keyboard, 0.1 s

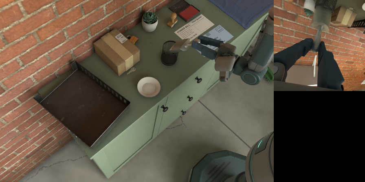R 244 802 631, -79 10 61, -61 0 -79, 21. Camera 1022, 0 89 46, 100 -1 0

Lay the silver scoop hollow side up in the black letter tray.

> a7 r6 w6 k2 l3 x21
